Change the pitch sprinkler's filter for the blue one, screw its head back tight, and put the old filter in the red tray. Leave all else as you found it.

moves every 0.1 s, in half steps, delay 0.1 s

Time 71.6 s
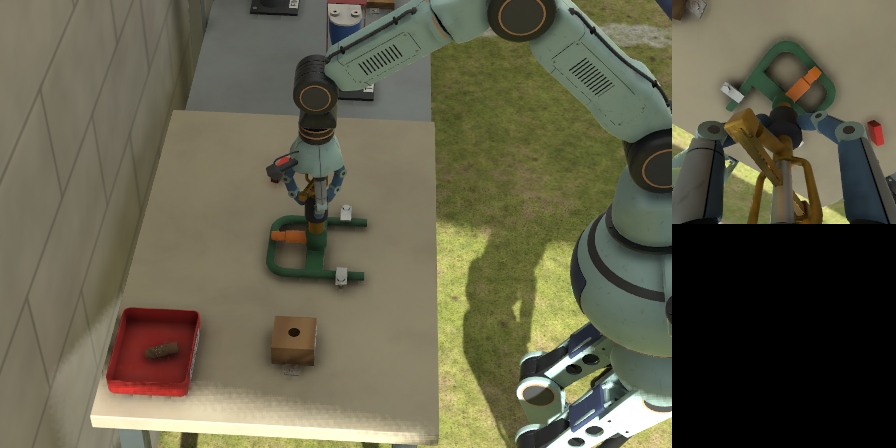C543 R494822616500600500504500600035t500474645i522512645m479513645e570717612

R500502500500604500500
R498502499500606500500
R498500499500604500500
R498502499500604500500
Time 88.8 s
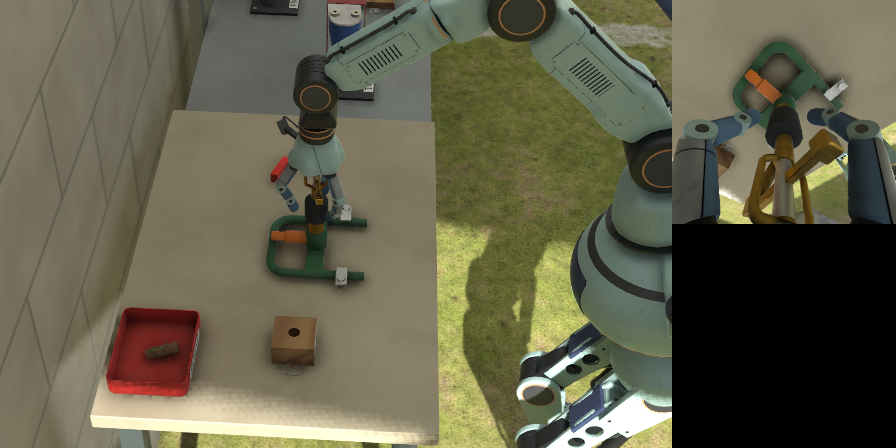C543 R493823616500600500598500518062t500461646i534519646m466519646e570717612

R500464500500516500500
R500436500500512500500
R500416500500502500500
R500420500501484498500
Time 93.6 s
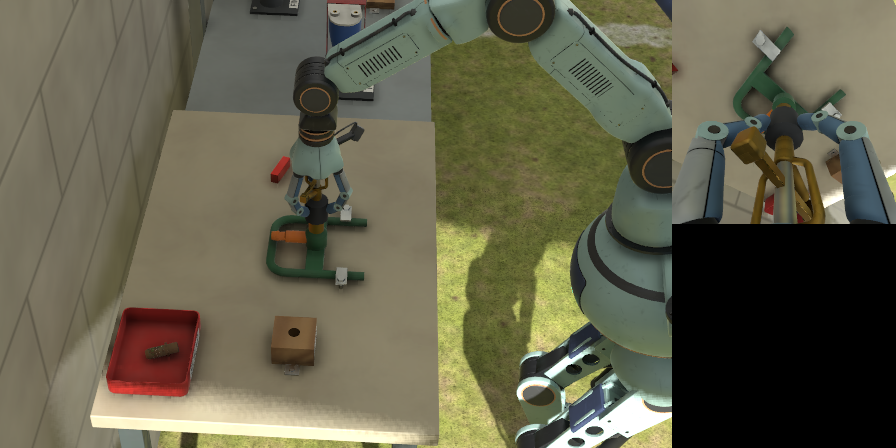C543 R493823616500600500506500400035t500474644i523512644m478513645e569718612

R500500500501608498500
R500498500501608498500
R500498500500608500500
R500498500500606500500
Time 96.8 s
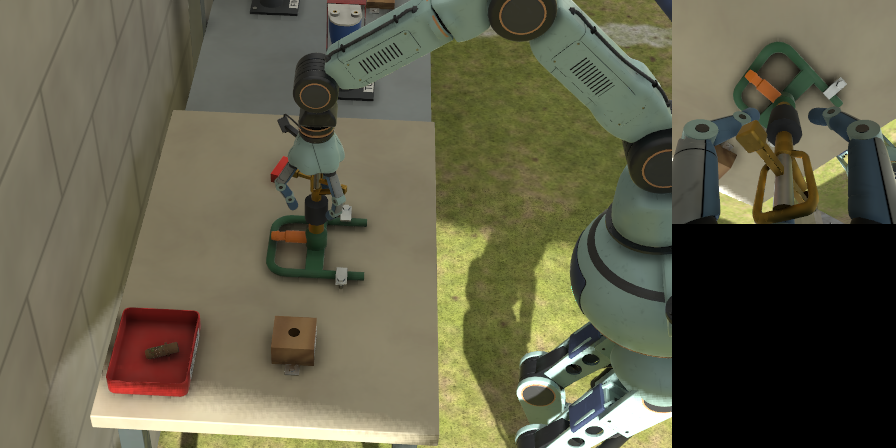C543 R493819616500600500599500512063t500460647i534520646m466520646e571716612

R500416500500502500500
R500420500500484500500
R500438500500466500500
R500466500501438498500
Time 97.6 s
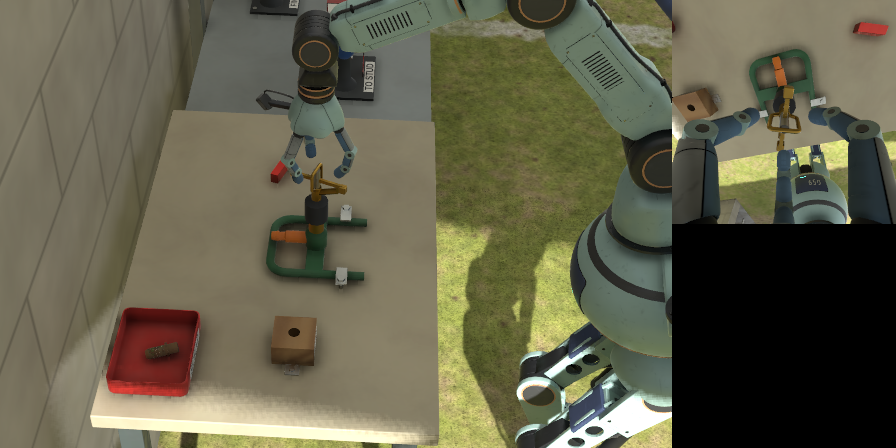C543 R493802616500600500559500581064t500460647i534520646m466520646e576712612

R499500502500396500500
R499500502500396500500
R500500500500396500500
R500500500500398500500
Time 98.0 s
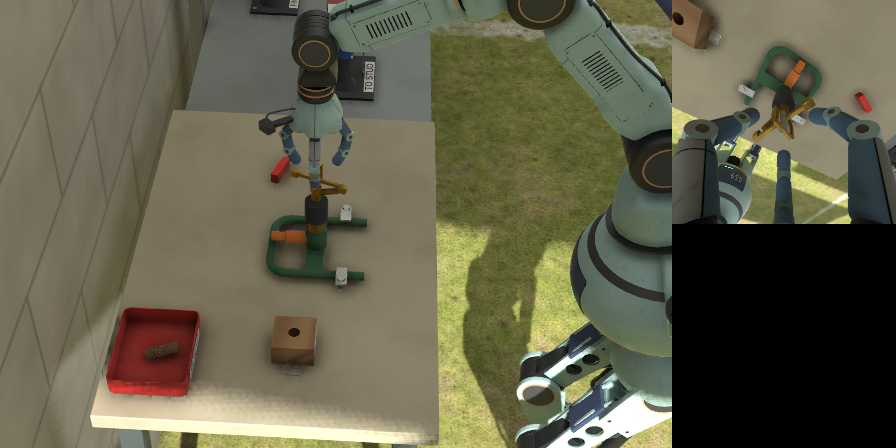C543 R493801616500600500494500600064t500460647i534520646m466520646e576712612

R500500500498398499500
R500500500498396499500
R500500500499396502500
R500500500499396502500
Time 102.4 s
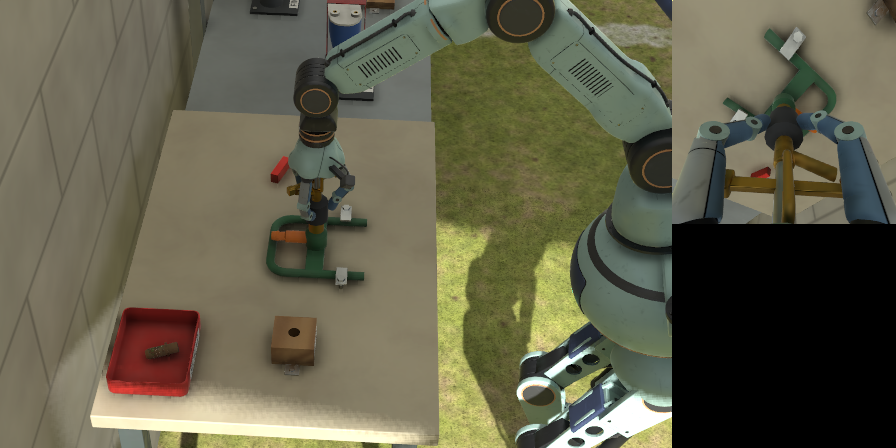C543 R494824616500600500400500500035t500475645i522512645m478512645e569718612

R500498500500610500500
R500498500500610500500
R500498500500610500500
R500498500500610500500
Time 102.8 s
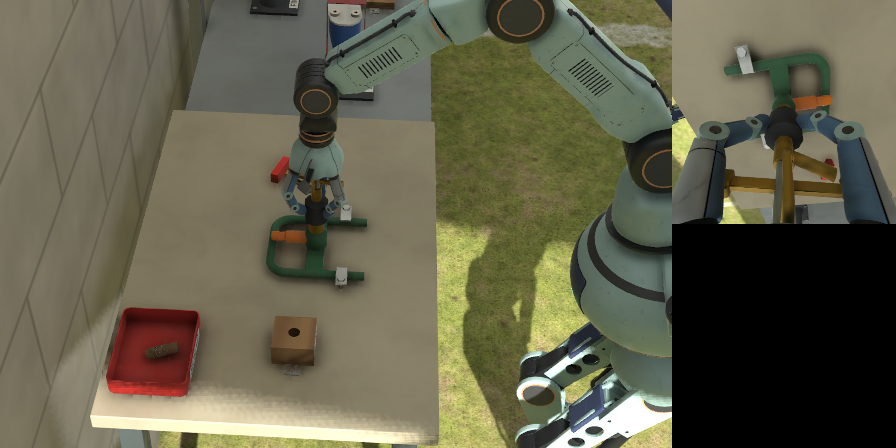C543 R493824616500600500441500581035t500475645i522512645m478512645e569718612

R499498502498608499500
R499498502500610500500
R500498500500606500500
R500498500500592500500i471486483
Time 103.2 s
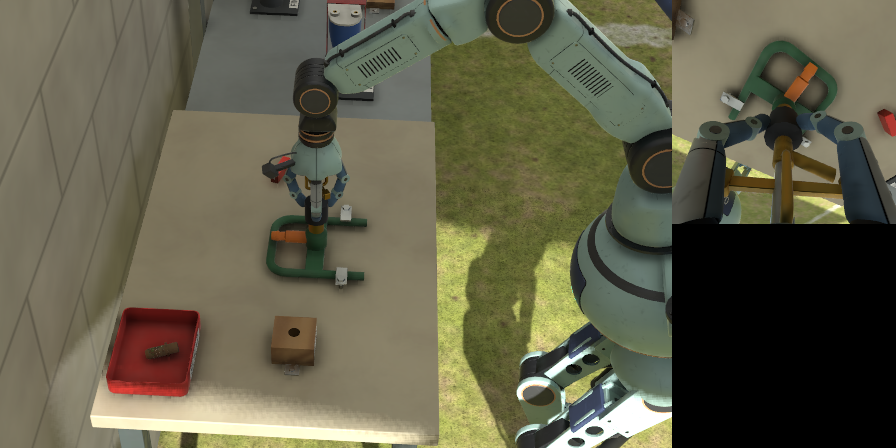C543 R493824616500600500509500600035t500474645i522512645m478512645e569718612

R500498500500576500500
R500500500500560500500
R499500502500546500500
R497498501500534500500i469488483m525482484
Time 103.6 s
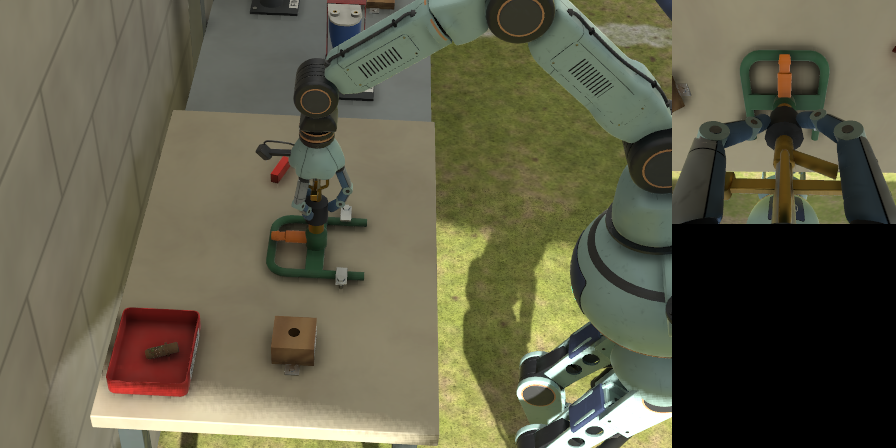C543 R494824616500600500561500579035t500474645i524510646m480515645e569718612

R497498501500526500500
R500500500500516500500i468491483m524478483
hold
Ri467494483m523476483
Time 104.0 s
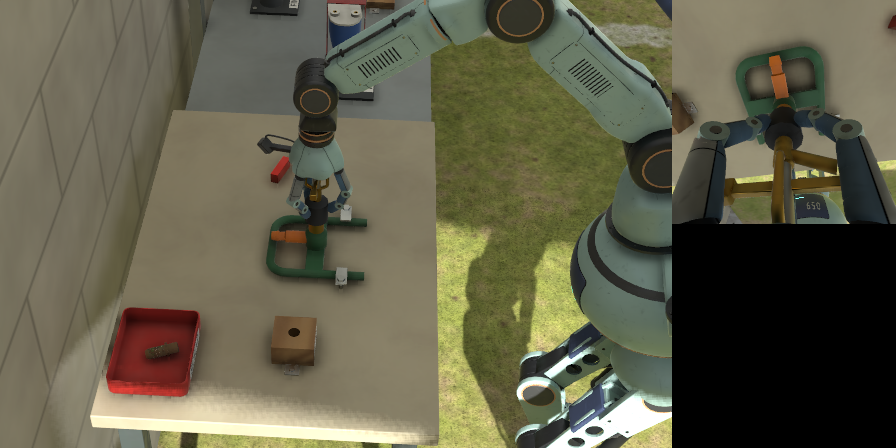C543 R493824616500600500570500572035t500475645i524508645m480517645e569718612

hold
Rt500516493i475492487m520484488
Rt500506498i491498497m506493497
Rt500499500i501500500m499500500
Rt500497500i502502500m497501500
Rt500495500i504503500m496502500
R500500500t500491500i506508500m492502500
Rt500493501i505508501m492500501
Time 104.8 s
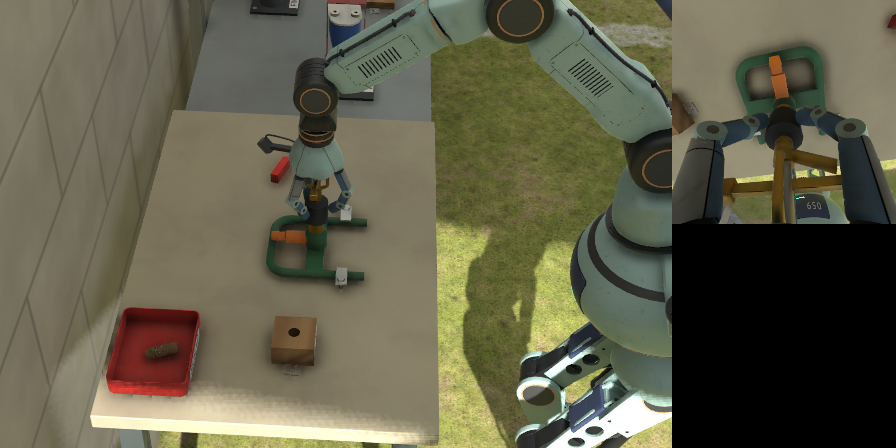C543 R493824616500600500570500571044t500470646i528510646m476519646e569718612

Ri503506501
R500498500500498500500t500494501i505506501m493502501
R500484500500488500500t500483500i515510500m484508500
R500468500500478500500t500484500
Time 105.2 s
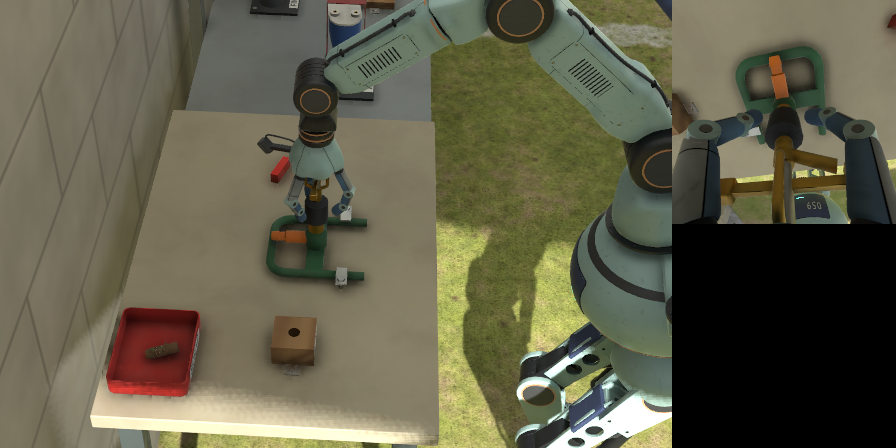C543 R493823616500600500569500573061t500461647i534519647m467520647e570717612

R500454500500482500500
R500442500500490500500
R499422502
R500406500
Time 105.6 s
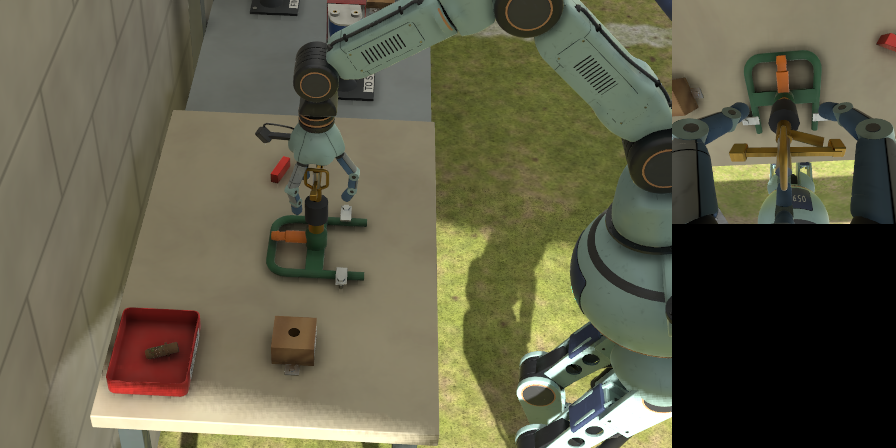C543 R493812616500600500560500580089t500447647i546526646m455526646e574713612

R504400499
R513402498
R527414497
R536424494
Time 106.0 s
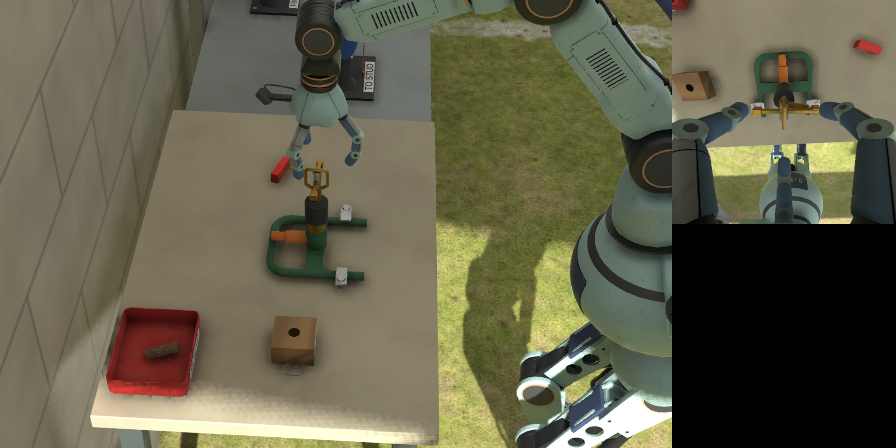C543 R495794616499600500560500580090t500447646i546526646m455527646e579709612

R534446493
R525464496
R511484498
hold
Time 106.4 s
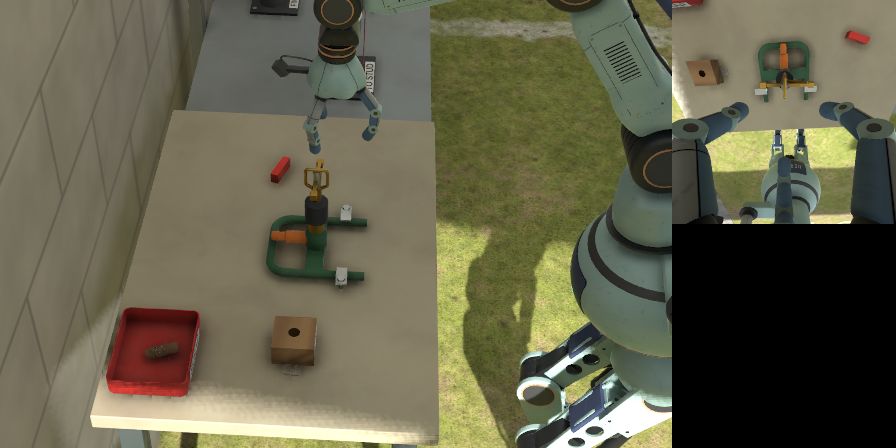C543 R502780614499600500560501580090t500447646i546526646m455527646e588703611

hold
hold
hold
hold
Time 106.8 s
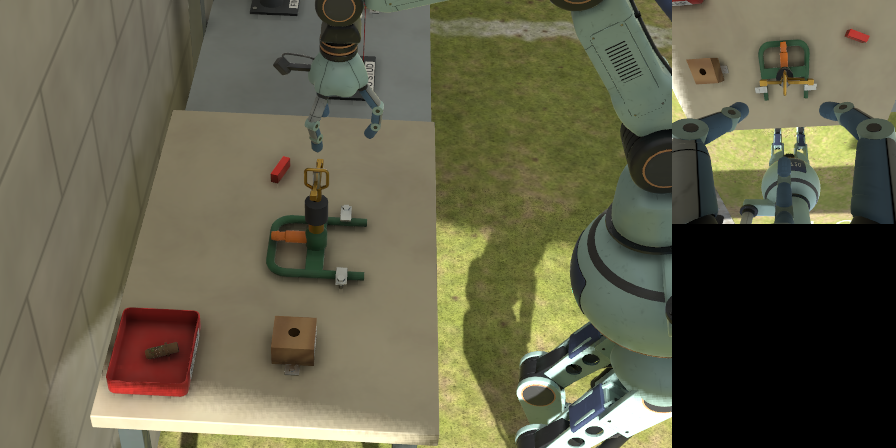C543 R502780614500600500560500580090t500447646i546526646m455527646e588703611

hold
hold
hold
hold
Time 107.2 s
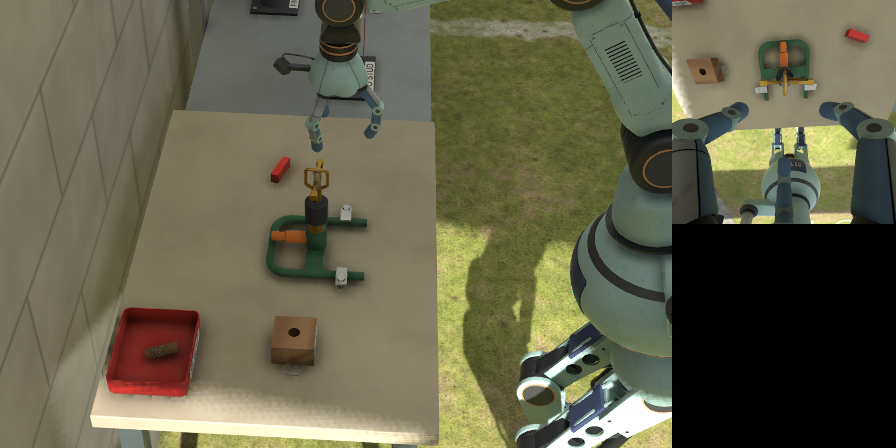C543 R502780614500600500560500580090t500447646i546526646m455527646e588703611

hold
hold
hold
hold
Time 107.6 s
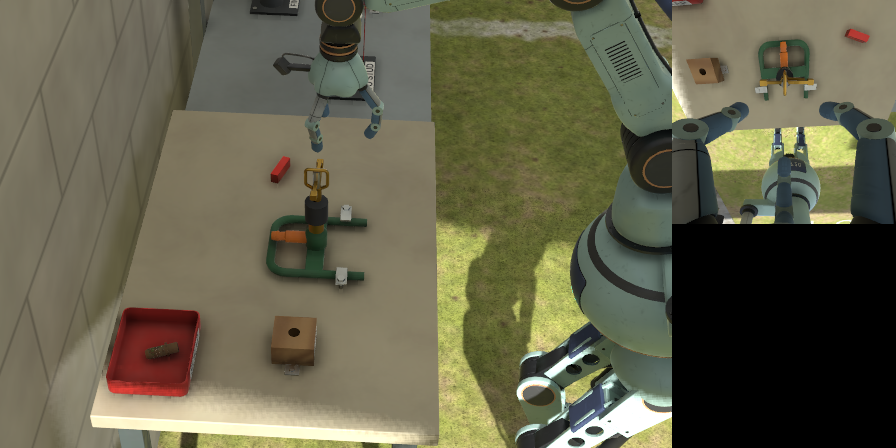C543 R502780614500600500560500580090t500447646i546526646m455527646e588703611

done
